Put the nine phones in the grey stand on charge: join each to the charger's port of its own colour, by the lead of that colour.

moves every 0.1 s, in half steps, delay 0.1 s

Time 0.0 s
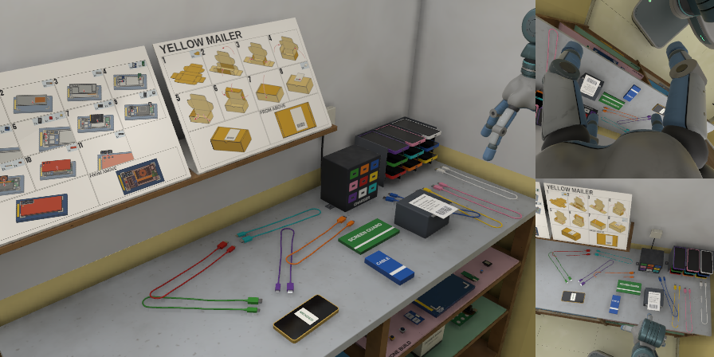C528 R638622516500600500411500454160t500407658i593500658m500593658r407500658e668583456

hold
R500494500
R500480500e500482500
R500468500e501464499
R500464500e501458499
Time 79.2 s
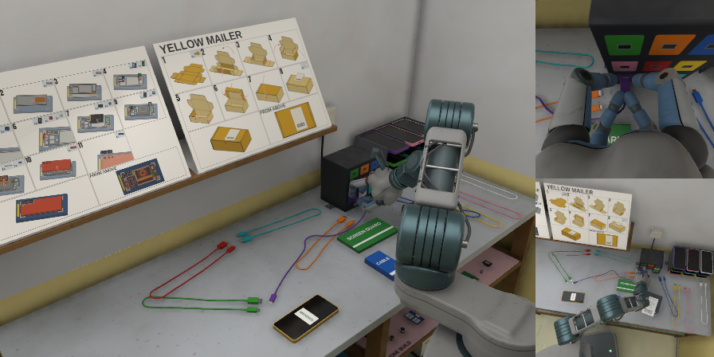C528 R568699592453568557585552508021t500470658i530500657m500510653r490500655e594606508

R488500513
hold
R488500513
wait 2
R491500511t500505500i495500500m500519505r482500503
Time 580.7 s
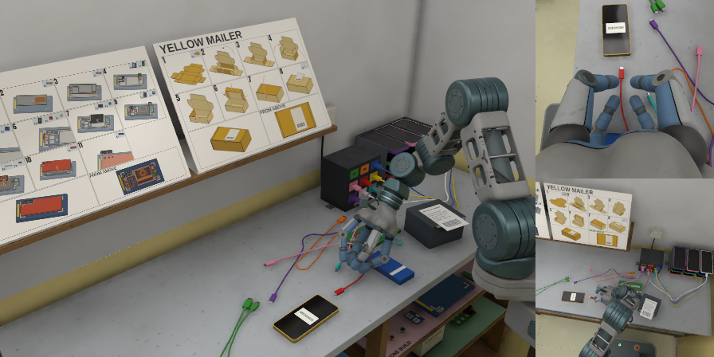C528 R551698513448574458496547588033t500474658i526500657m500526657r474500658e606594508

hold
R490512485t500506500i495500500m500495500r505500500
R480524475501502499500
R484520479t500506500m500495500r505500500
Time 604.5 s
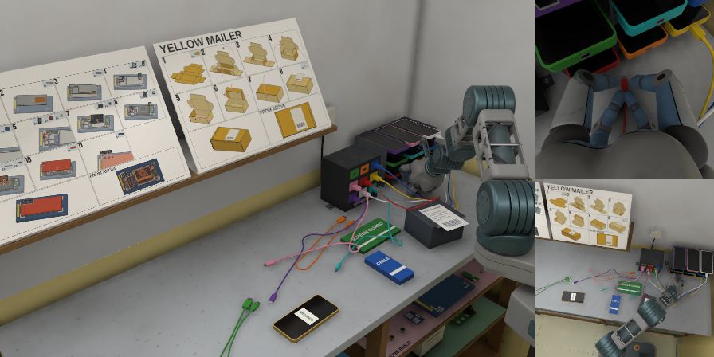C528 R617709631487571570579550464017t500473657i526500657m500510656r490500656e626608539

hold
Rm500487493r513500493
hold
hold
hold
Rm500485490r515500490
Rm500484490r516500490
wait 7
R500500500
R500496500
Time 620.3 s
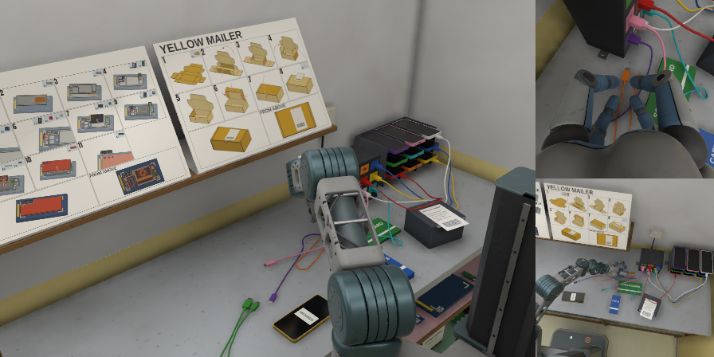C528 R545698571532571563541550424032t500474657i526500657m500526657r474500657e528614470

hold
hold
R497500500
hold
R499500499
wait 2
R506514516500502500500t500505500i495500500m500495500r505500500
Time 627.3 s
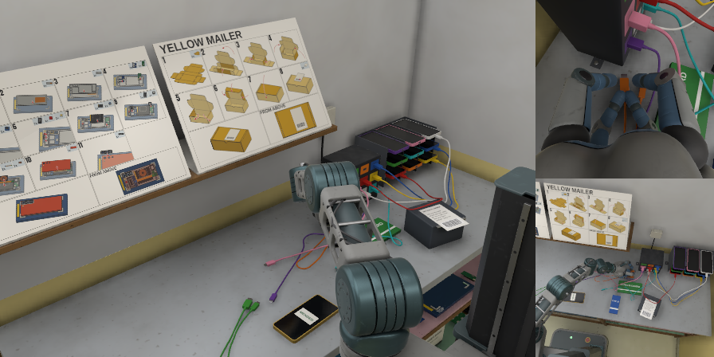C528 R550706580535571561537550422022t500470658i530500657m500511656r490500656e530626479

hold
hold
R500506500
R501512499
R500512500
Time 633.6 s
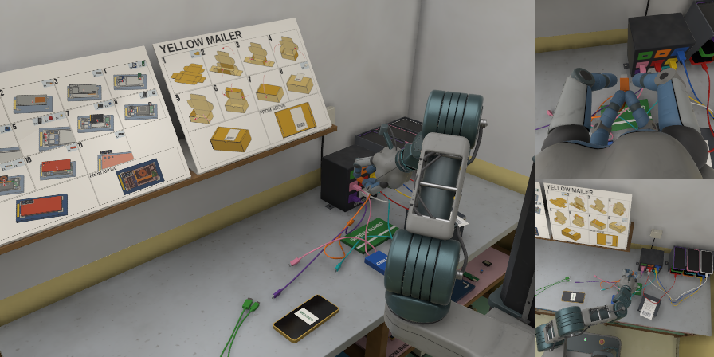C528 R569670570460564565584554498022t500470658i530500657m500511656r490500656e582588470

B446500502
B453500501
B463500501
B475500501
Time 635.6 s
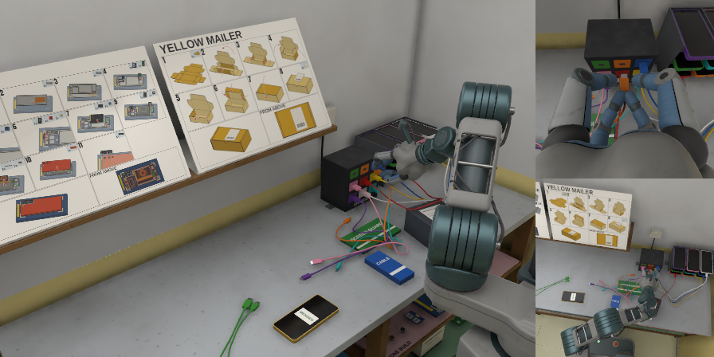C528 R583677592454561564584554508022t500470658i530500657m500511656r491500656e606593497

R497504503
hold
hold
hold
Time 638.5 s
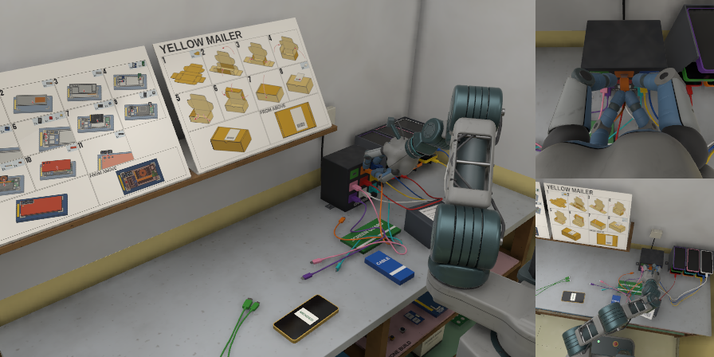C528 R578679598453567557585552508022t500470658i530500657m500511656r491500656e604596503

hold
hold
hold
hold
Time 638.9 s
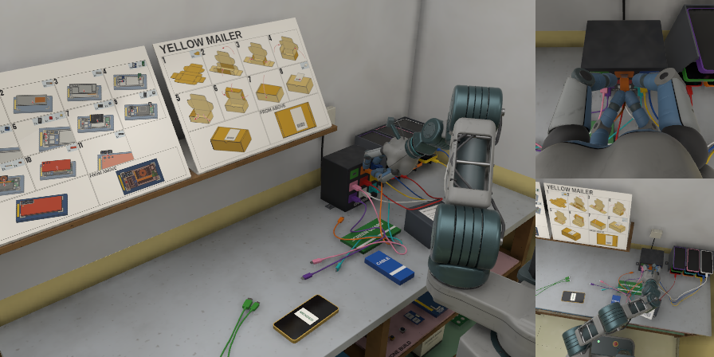C528 R578679598453567557585552508022t500470658i530500657m500511656r491500656e604596503

hold
hold
hold
hold
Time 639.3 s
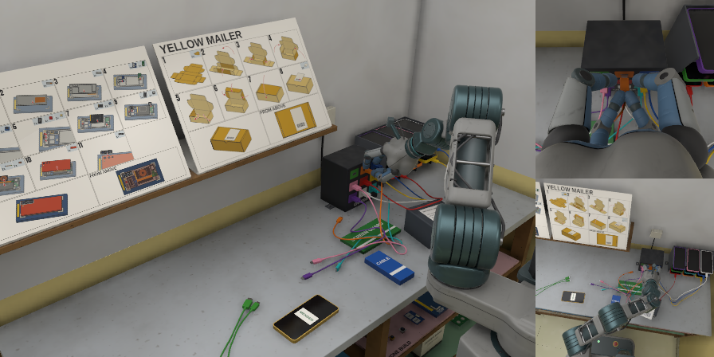C528 R578679598453567557585552508022t500470658i530500657m500511656r491500656e604596503

hold
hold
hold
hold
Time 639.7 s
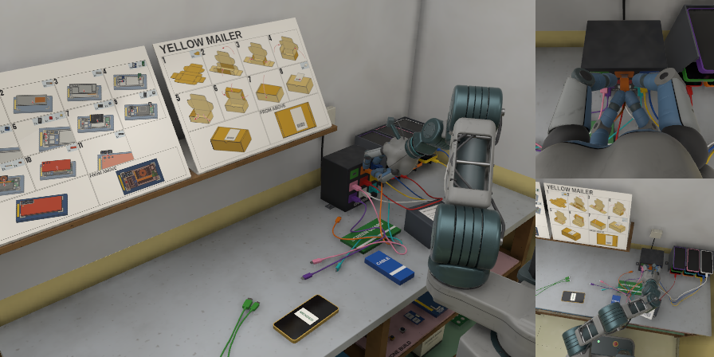C528 R578679598453567557585552508022t500470658i530500657m500511656r491500656e604596503

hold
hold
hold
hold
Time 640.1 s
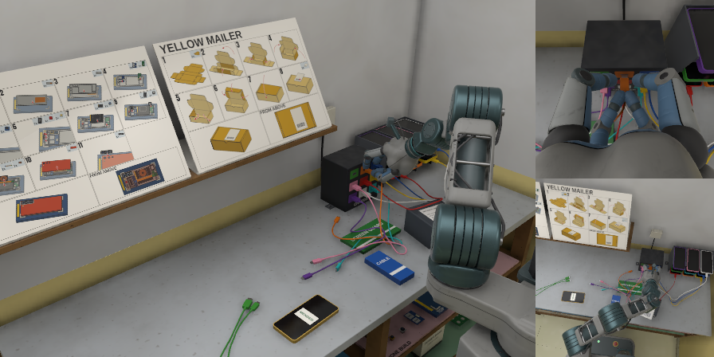C528 R578679598453567557585552508022t500470658i530500657m500511656r491500656e604596503

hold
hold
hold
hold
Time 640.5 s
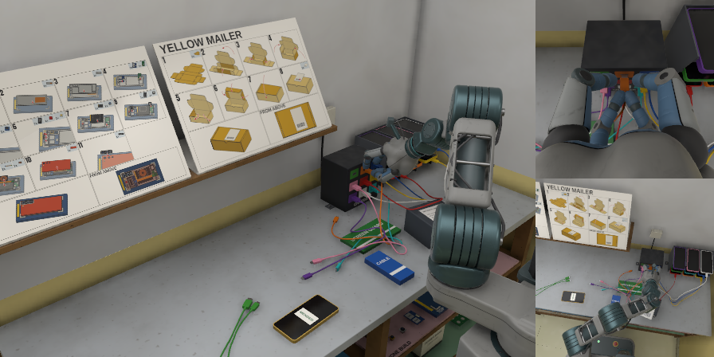C528 R578679598453567557585552508022t500470658i530500657m500511656r491500656e604596503

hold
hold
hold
R499500501
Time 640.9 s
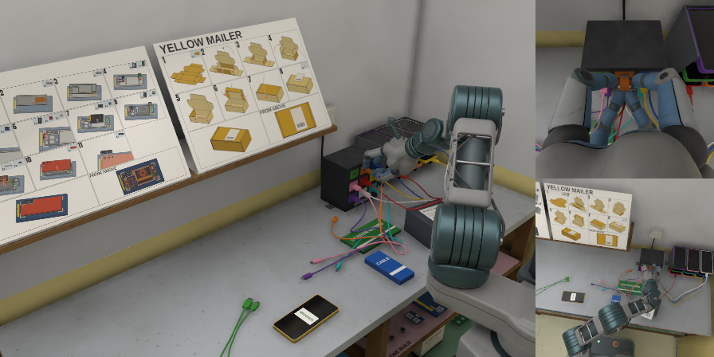C528 R578679598453567557585552508022t500470658i530500657m500511656r491500656e604596503

R497500503
R496500504
hold
hold
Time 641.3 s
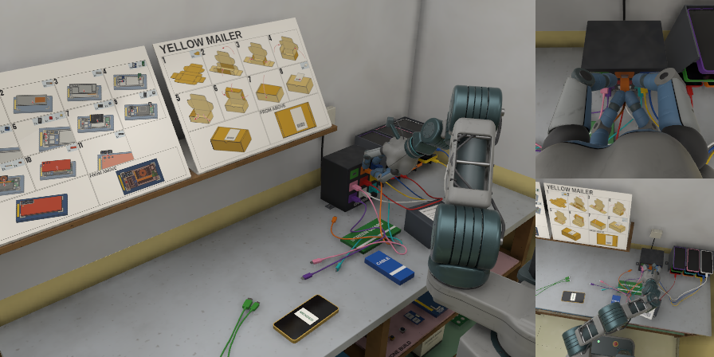C528 R578679599453568557585552508022t500470658i530500657m500511656r491500656e604597504

R498500504
hold
hold
hold
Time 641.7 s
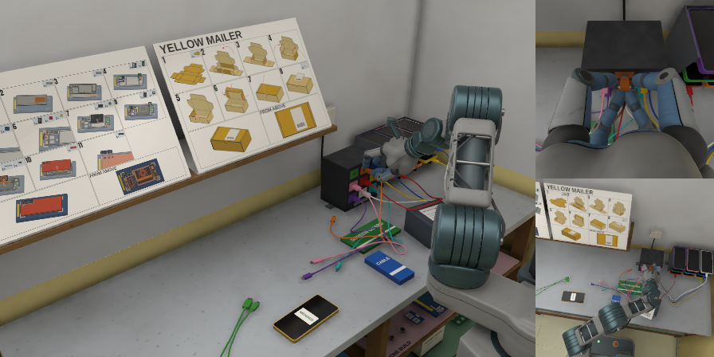C528 R578679599453568557585552508022t500470658i530500657m500511656r491500656e604597504

hold
hold
hold
hold
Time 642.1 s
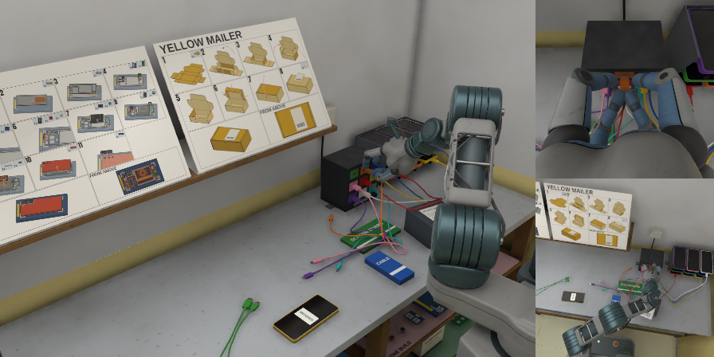C528 R578679599453568557585552508022t500470658i530500657m500511656r491500656e604597504

hold
hold
hold
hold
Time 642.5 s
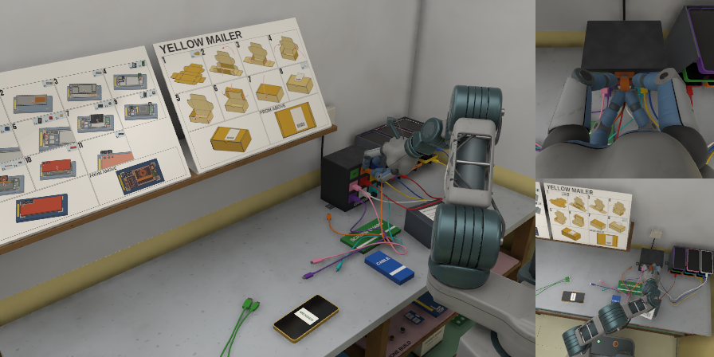C528 R578679599453568557585552508022t500470658i530500657m500511656r491500656e604597504

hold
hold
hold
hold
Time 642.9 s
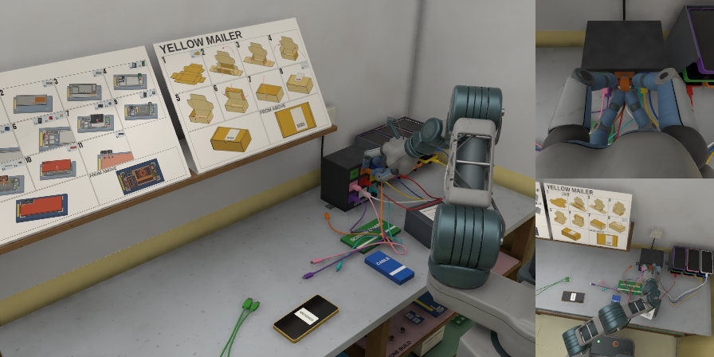C528 R578679599453568557585552508022t500470658i530500657m500511656r491500656e604597504

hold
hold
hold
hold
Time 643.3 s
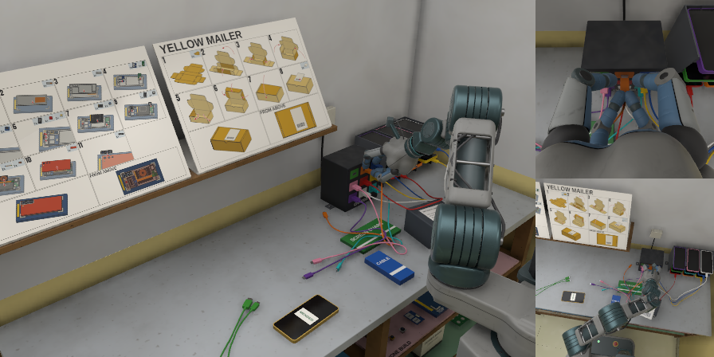C528 R578679599453568557585552508022t500470658i530500657m500511656r491500656e604597504

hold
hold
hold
R497500505
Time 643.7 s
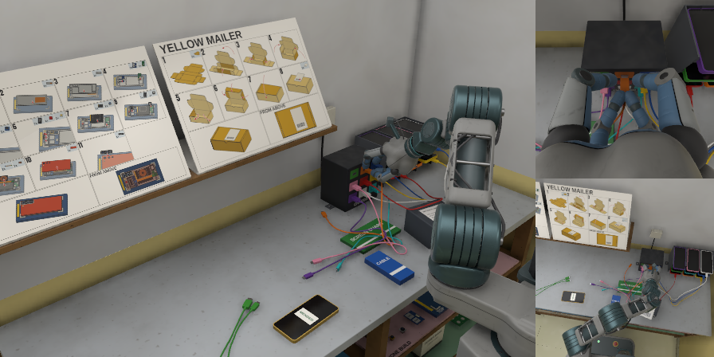C528 R578679599453568557585552508022t500470658i530500657m500511656r491500656e604597504

R494500508
R492500509
R492500509
R494500511
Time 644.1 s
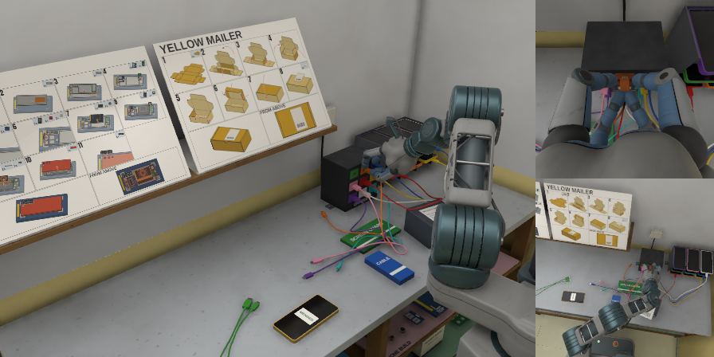C528 R577679599453568557585552508022t500470658i530500657m500510656r490500656e604597504

R491500514
R489500512m500484490
R491500511m500486491
R489500512
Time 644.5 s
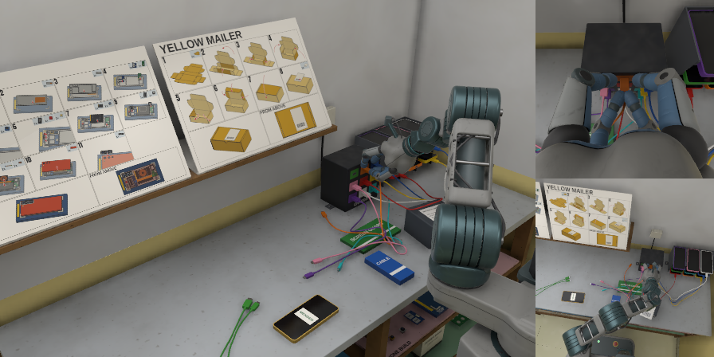C528 R577678600454568557585552507020t500470658i530500657m500509655r490500656e604597505

R488500513
R488500516
hold
hold
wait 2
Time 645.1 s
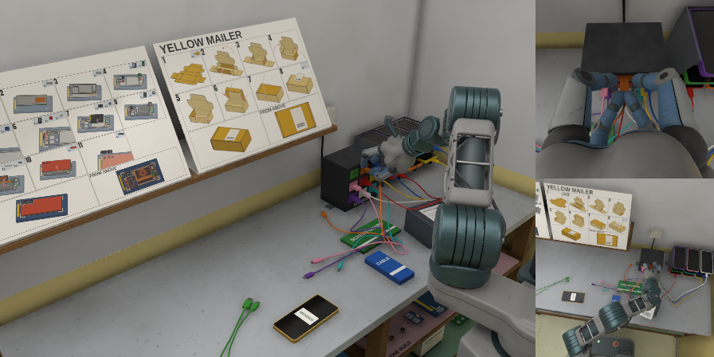C528 R577678600454569556585552507020t500470658i530500657m500509655r490500655e604597505

R491500511t500505500i495500500m500520503r481500502
R495500507m500523503r478500502
R499502501t500504500i496500500m500526503r476500502
R505502493m500510502r487500502
R506498495m500499500r500500501
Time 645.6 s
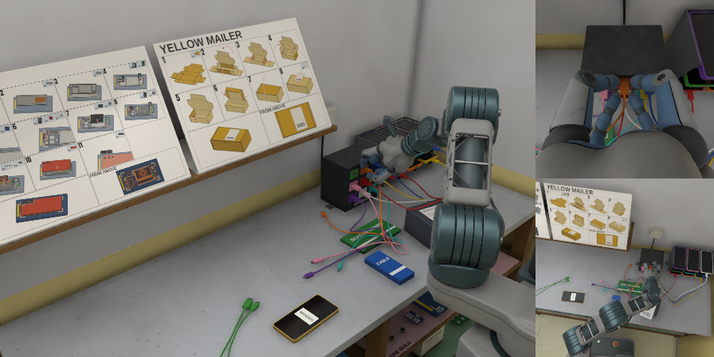C528 R576679601453568557585552508035t500474658i526500657m500528657r472500657e604597505

R503500497m500494500r506500500
R503500497
R505496493
R508490491496500496500
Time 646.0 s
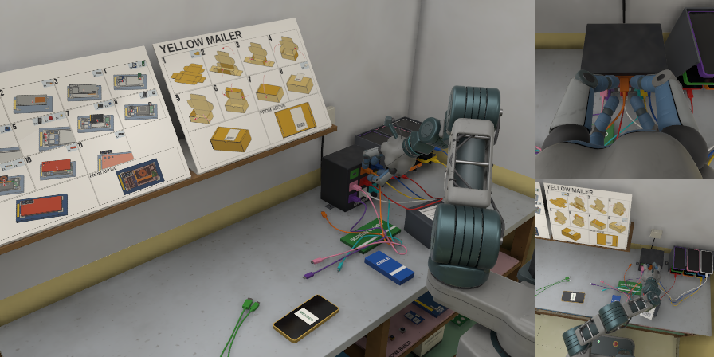C528 R577678600453567557585552508033t500474658i526500657m500527658r473500658e604597504

R511484488491500492500
R517482480492500494500
R523486472
R517492480499500499500
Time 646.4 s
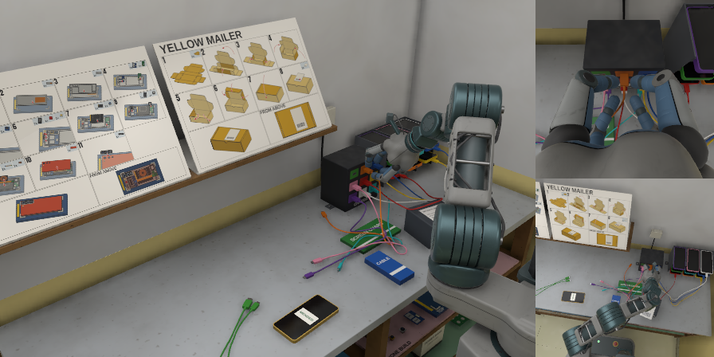C528 R579676597456571554587549506033t500474658i526500657m500526657r474500657e604594502

hold
hold
R500500500
R501494499
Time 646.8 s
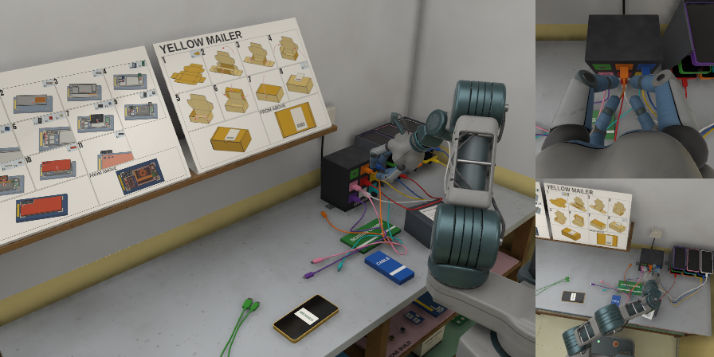C528 R581675594456572554587549505033t500474658i526500657m500526657r474500657e604593500

R506476492
R508456482
R495444459500506500500
R477444440501510501500
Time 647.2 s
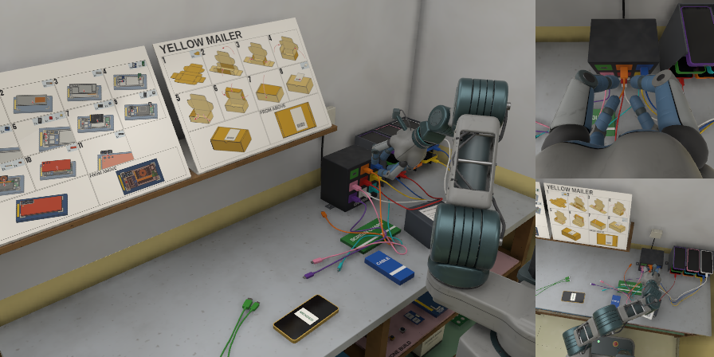C528 R583670593456572554587549505033t500474658i526500657m500526657r474500657e604590497

R462454430501514501500
R462464432501514501500
R468476448499512501500
R477484465499508501500
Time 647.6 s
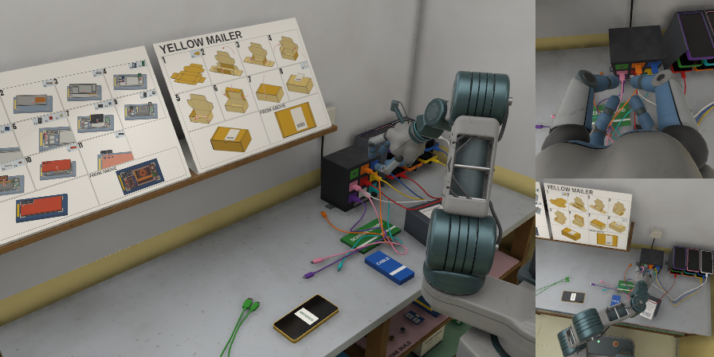C528 R577660579461571559587550498033t500474658i526500657m500526657r474500657e595582479

R490494482
hold
hold
hold
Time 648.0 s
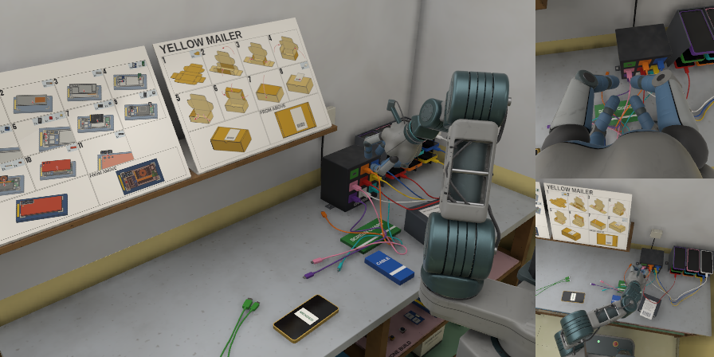C528 R574658575463571560586550494033t500474658i526500657m500526657r474500657e592580473

B499500500
R500498500 B493500500
B481500500
B468500500
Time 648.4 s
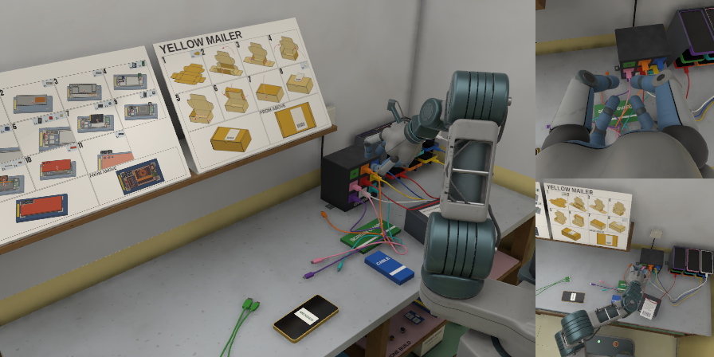C528 R574658575463571560586550495033t500474658i526500657m500526657r474500657e593580474

B456500500
B448500500
R501500501500500500500 B443500500
R500500500 B441500500
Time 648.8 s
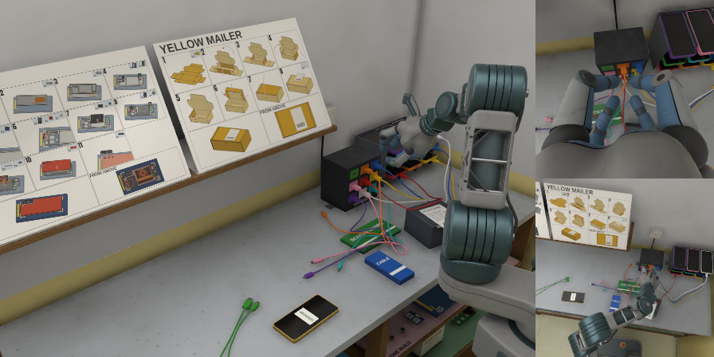C528 R588658588463571560586550494033t500474658i526500657m500526657r474500657e607580486

B442500500
B446500499
B454500499
B465500500
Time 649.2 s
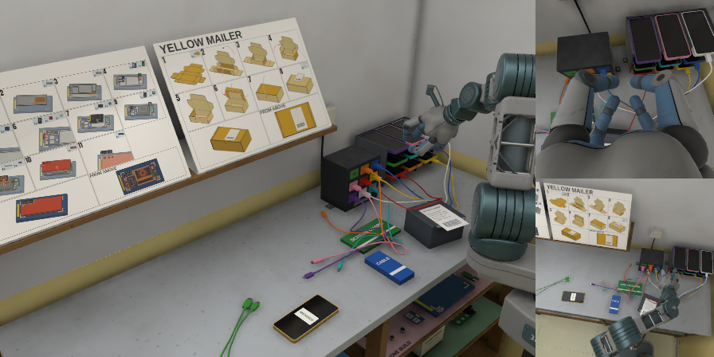C528 R608658605463571560586550494033t500474658i526500657m500526657r474500657e626580503

B477500500
B490500500
hold
hold
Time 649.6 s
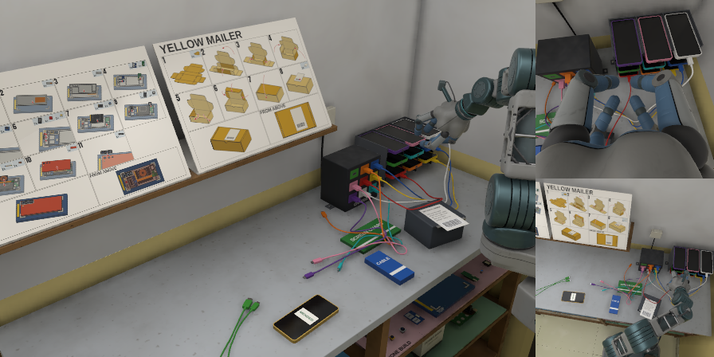C528 R617658612463571560586550494033t500474658i526500657m500526657r474500657e635580510

hold
hold
R477502483500502500500
R450504464500504500500
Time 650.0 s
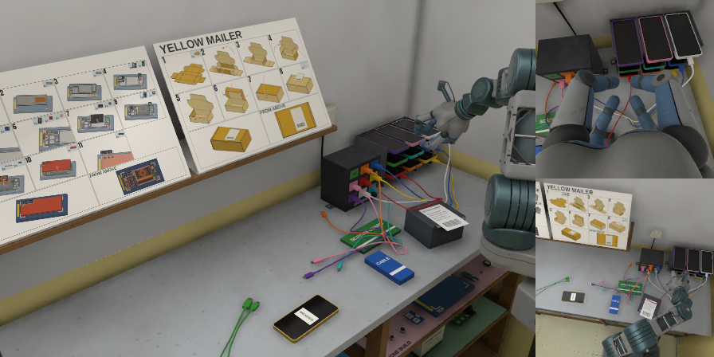C528 R616658612463571560586550494033t500474658i526500657m500526657r474500657e634580510

R427506447500506500500
R416508441500508500500
R410510438501508499500
R408510435501506499500
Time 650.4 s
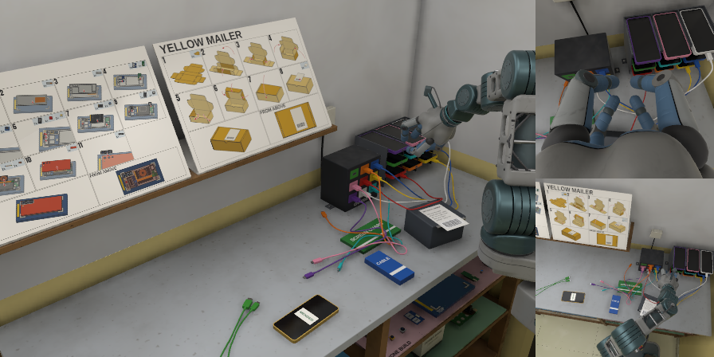C528 R602659602465571561586551491032t500474658i526500657m500526657r474500657e627578500

R408508435500506500500
R409508436499508499500
R409512436499508499500
R409514439500508500500
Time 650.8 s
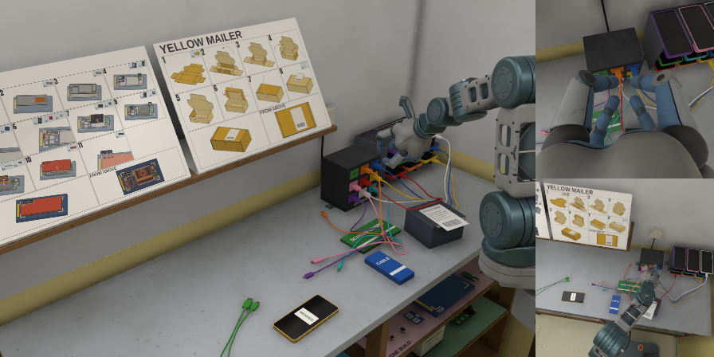C528 R583661589468571563585550486032t500474658i526500657m500526657r474500657e619577488

R414526448500510500500
R418540458499510499500
R424554468499510499500
R433562479500510500500
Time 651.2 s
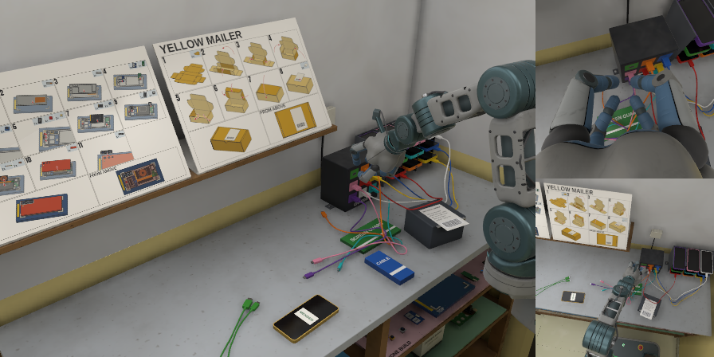C528 R564667577473571565584550480032t500474658i526500657m500526657r474500657e611579483

R439568485500510500500
R444570491499508499500
R452568497499506499500
R464566505500504500500
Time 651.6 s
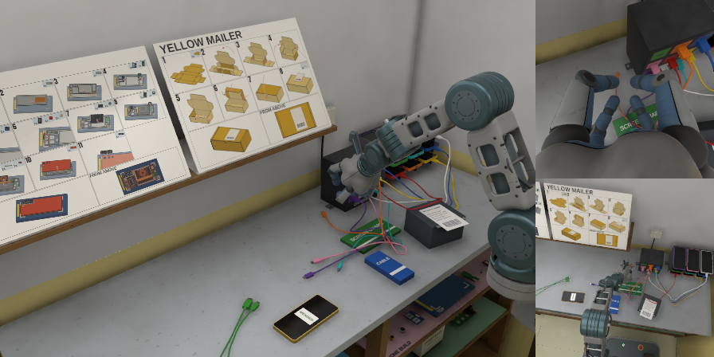C528 R551681574478572566583549474032t500474658i526500657m500526657r474500657e597587488

R477560510
R485552513
R491534511
R494520505
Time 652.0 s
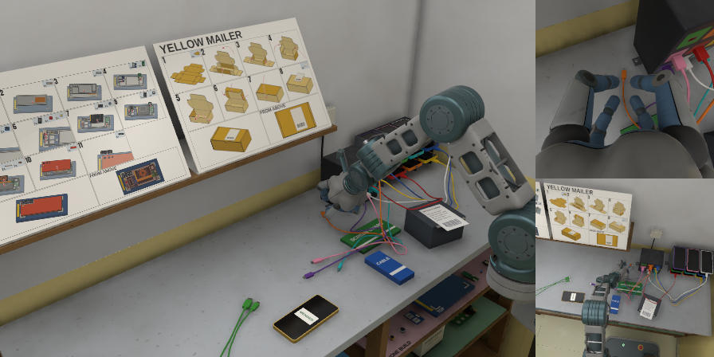C528 R545694576479572566583549472032t500474658i526500657m500526657r474500657e589595494

hold
R500502500
hold
hold
R495516515t500505500i495500500m500495500r505500500
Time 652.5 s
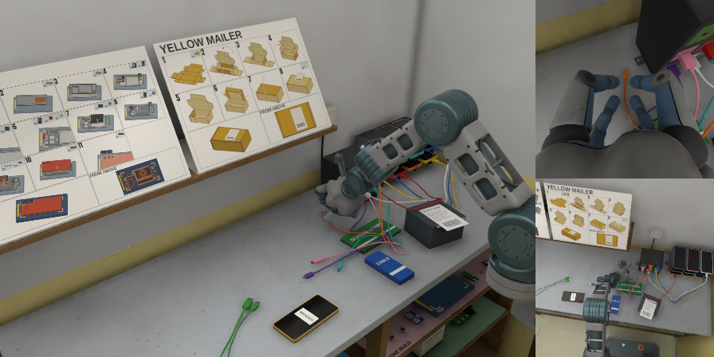C528 R544697577479572566583549473032t500474658i526500657m500526657r474500657e588597495

R491528529501500501500
R493522525t500505500i495500500m500495500r505500500
R496508511t500505500i495500500m500495500r505500500
R493514514t500504499i494500498m500494498r506500498
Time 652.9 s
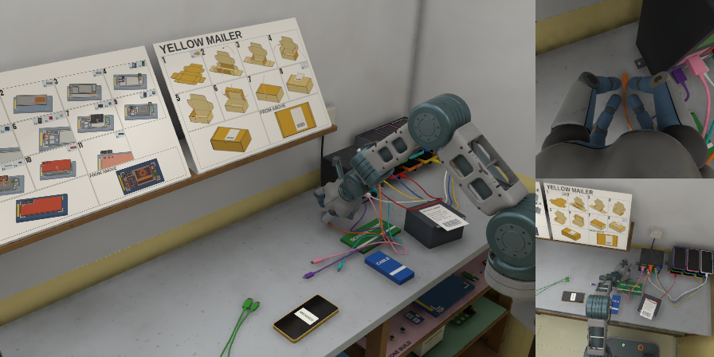C528 R543701581479572567582550473024t500479658i521500657m500522658r478500657e586601499

R490530528503500500500t500515492i478500488m500478488r522500488
R493534528t500505498i492500497m500492497r507500497
R495524515t500511494i484500491m500484491r516500491
R497514508t500496502i504500502m500504502r495500502
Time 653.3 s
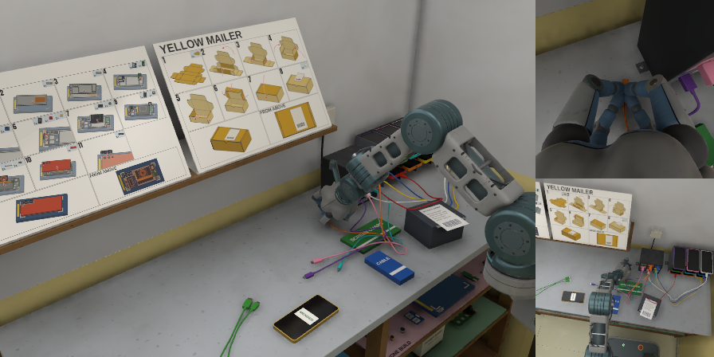C528 R542706585479571567582550473004t500488654i510500653m500511653r489500653e584606504

R498510513t500494503i507500504m500506504r493500504
R498510510t500494503r493500504
R498510504
Rm500503502
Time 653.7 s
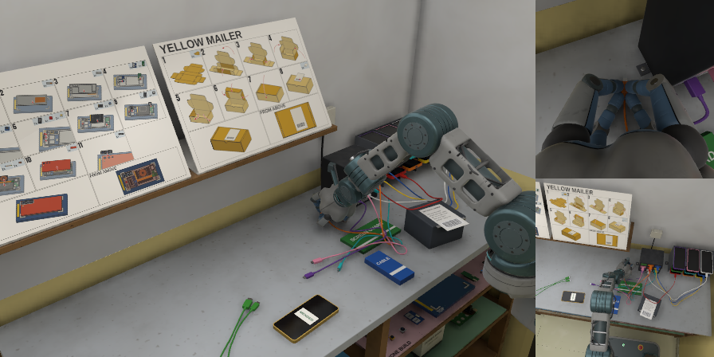C528 R541708588479571568582550473012t500483657i516500656m500515656r485500656e583608506

Rm500504501r497500502
Rm500505502r496500502
Rm500506502r495500503
R501508499m500506503r494500503
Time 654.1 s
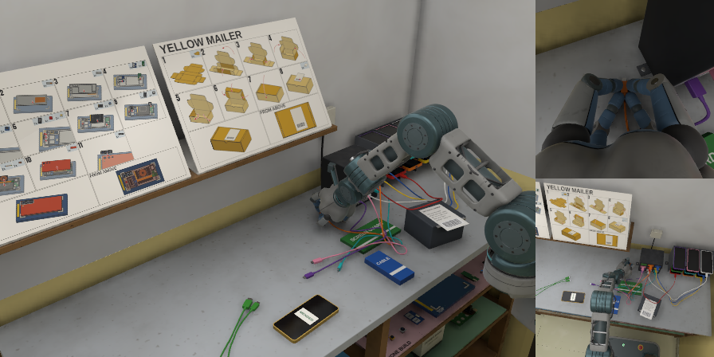C528 R541708588479570568582550474013t500483657i517500657m500514656r486500656e583609506

Rm500507503
Rm500508503r493500504
Rr492500504
Rm500509504
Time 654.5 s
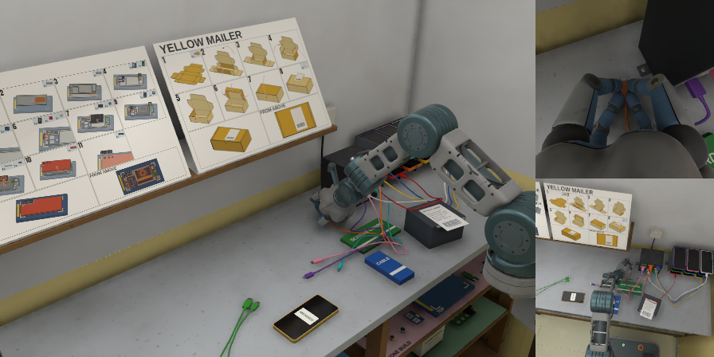C528 R541708588478570568582551474013t500483657i517500658m500515656r486500656e583609506

R501510499m500509504r491500504
Rm500510504r490500504
hold
Rm500511505r489500505
Rm500512505r488500505
hold
R501512499m500512505r487500504
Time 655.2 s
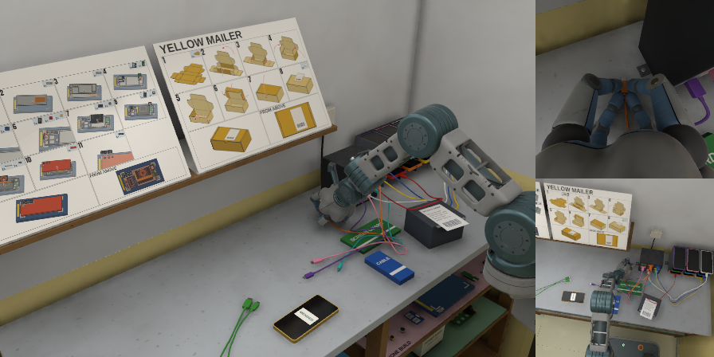C528 R541708588478570568582551474014t500483657i517500658m500515656r485500657e583608506

Rt500491500i509500500m500489497r510500497
Rm500486495r515500494
hold
Rm501494498r508499497
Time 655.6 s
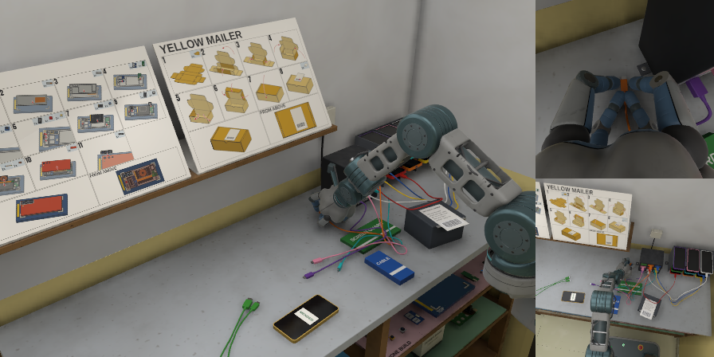C528 R541709588479570568582550474016t500475657i524500658m500510656r490500656e582609506

Rm501495498r507499497
Rm501496499r506499498
Rm501497499r505499498
Rm501497499r504498498
Rm502498499r504498498
Rm502499500r503498499
Rm502500500r502497499
Rm503501500r502497499
Rm503501501r501497500
Rm500484491r516500491
Rm500481488r519500488
hold
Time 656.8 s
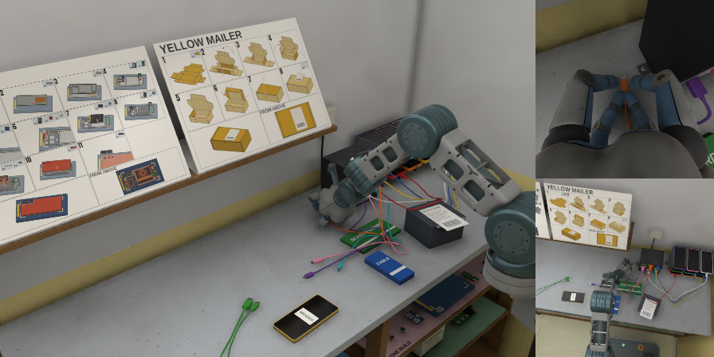C528 R541709588479570568582551474018t500474657i526500658m500510656r490500656e582609506

hold
Rm500483489r517500489
hold
Rm500484490
hold
Rr516500490
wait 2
R500502500
R500498500
